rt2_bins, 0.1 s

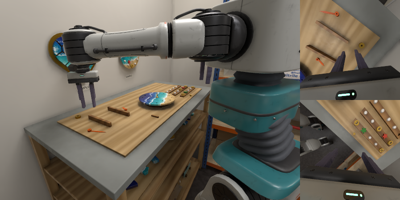R 449 -223 121, 0 1 -100, 89 -45 0, 99. L 535 482 67, -1 0 -100, 34 94 0, 39. Base. Camera -206 527 334, 83 -44 -35, -47 -88 -2

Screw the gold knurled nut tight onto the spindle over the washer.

0 128 128 128 128 128 128 58 129 142 124 128 128 140 178 128 128 128
